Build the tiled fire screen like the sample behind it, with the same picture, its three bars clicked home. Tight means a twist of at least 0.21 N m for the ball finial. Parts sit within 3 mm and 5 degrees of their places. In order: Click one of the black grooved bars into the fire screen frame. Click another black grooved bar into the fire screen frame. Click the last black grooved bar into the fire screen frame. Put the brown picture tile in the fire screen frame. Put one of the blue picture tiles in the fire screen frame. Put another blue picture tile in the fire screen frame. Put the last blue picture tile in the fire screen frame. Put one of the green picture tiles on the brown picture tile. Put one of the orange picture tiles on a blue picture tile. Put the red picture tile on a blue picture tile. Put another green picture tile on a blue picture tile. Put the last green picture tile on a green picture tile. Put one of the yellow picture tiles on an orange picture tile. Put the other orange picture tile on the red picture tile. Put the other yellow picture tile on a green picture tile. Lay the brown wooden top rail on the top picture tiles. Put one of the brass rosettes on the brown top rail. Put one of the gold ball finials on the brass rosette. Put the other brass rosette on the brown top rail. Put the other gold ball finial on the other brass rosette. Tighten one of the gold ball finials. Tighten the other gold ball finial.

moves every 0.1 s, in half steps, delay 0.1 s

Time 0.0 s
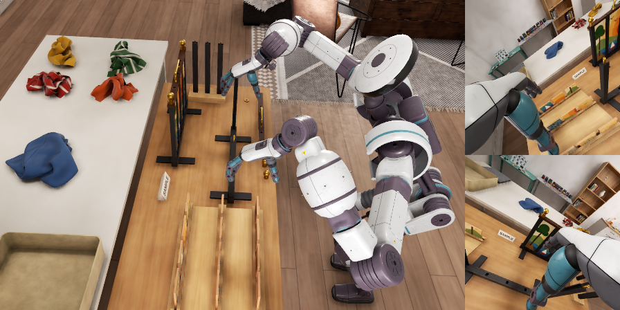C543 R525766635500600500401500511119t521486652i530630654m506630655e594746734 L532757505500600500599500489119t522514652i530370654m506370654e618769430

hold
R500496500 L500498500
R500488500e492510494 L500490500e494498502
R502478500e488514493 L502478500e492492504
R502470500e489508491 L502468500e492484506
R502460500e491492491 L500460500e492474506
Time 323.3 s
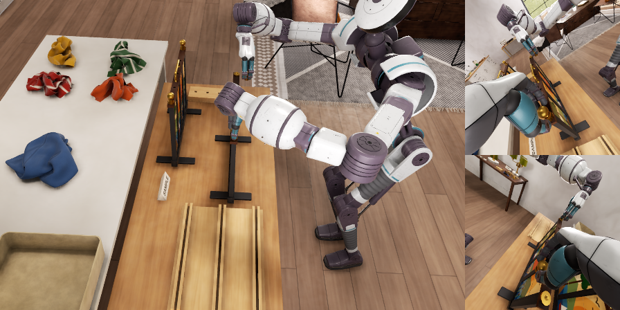C543 R530762672499600500498500400019t522539653i534579654m509578654e580766777 L517765571500600500501500400037t522471653i533414655m509414654e608718488

R451470553
R468490535
R485512518
R495524507
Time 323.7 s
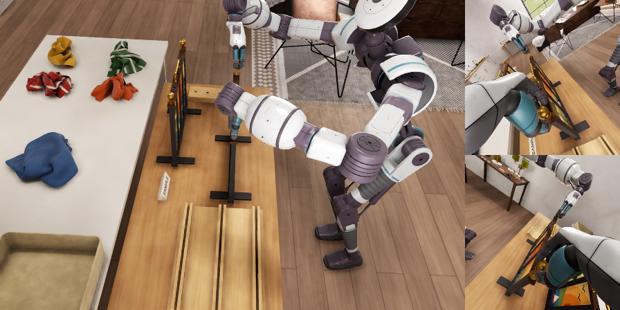C543 R521757682500600501501501400019t522539653i534579654m509578654e579762778 L517765571500600500501500400037t522471653i533414655m509414654e608718488

R500522500
hold
hold
hold
hold
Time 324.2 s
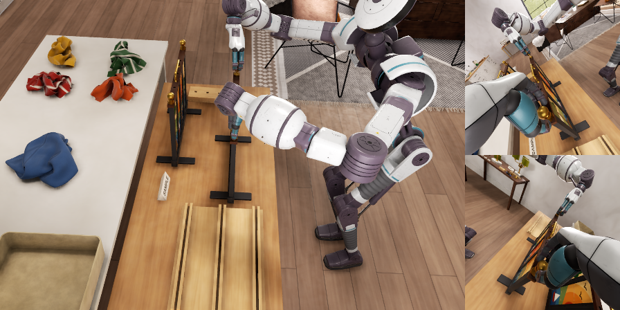C543 R521760682499600501501501400019t522539653i534579654m509578654e580764779 L517765571500600500501500400037t522471653i533414655m509414654e608718488

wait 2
R500502500
R500506500
R500506500
R500506500
R500504502
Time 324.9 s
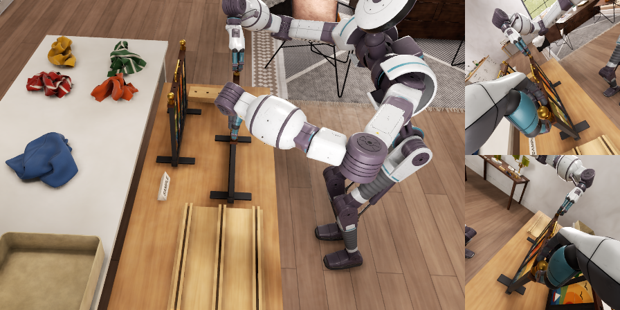C543 R521761682499600501501501400019t522539653i534579654m509578654e580764779 L517765571500600500501500400037t522471653i533414655m509414654e608718488

R502504502
R500502502
R498502500
R498500498
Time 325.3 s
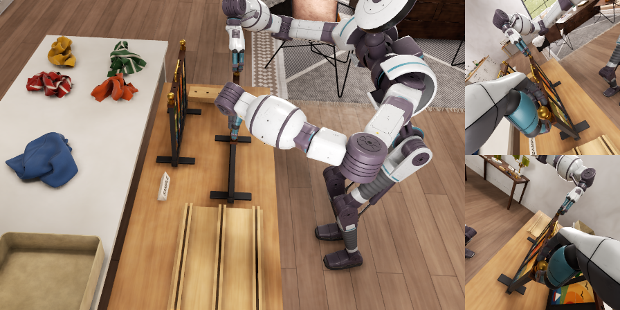C543 R521762683499600501501501400019t522539653i534579654m509578654e581764779 L517765571500600500501500400037t522471653i533414655m509414654e608718488

R499500496
R501500496
R502500498
hold
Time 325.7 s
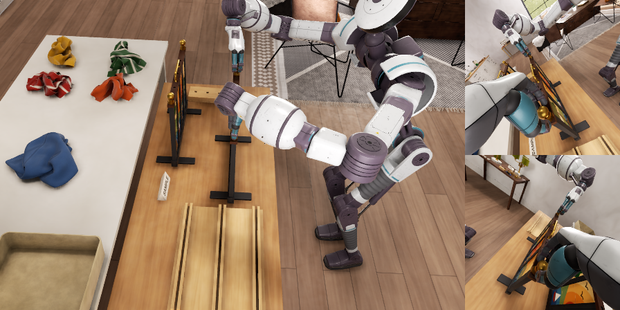C543 R521762682499600501501501400019t522539653i534579654m509578654e581765779 L517765571500600500501500400037t522471653i533414655m509414654e608718488

R504500501
R502500502
R502500502
R499500504
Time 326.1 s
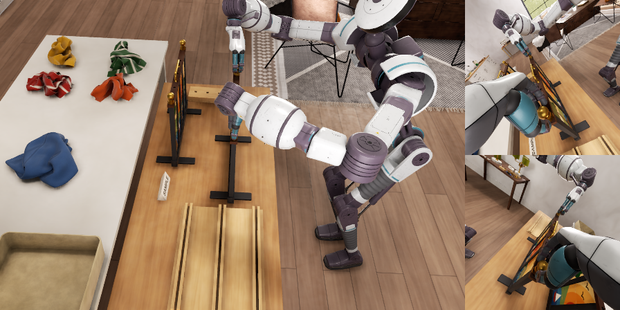C543 R522763682499600501501501400019t522539653i534579654m509578654e581765779 L517765571500600500501500400037t522471653i533414655m509414654e608718488

hold
R498502502
R498502498
R498504498
